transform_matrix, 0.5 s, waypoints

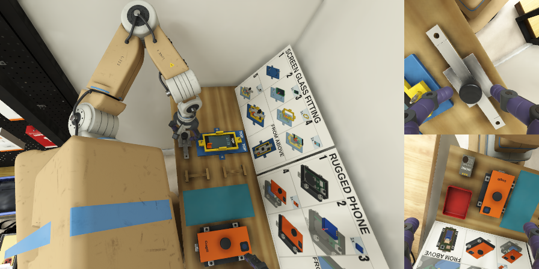R 275 -210 303, 0 0 -100, 0 100 0, 126, tips 0 -74 146, 0 74 147. L 294 289 39, 0 0 -100, -73 69 0, 45, tips 0 31 146, 0 -31 146. Base. Camera 139 -49 792, 26 38 -89, 93 -36 12
right matrix: -1.000 0.001 -0.002 0.275 0.001 1.000 0.000 -0.210 0.002 0.000 -1.000 0.303; gripper: 0.126; thumb: 0.000 -0.074 0.146; index: 0.000 0.074 0.147
left matrix: -0.686 -0.728 0.001 0.294 -0.728 0.686 -0.004 0.289 0.002 -0.004 -1.000 0.039; gripper: 0.045; thumb: 0.000 0.031 0.146; index: 0.000 -0.031 0.146
base: 0.000 0.000 0.000

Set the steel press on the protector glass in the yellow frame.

right matrix: -1.000 0.001 -0.001 0.275 0.001 1.000 0.001 -0.210 0.001 0.001 -1.000 0.303
left matrix: -0.686 -0.728 0.003 0.294 -0.728 0.686 -0.005 0.288 0.002 -0.005 -1.000 0.039; gripper: 0.038; thumb: 0.000 0.027 0.146; index: 0.000 -0.027 0.146
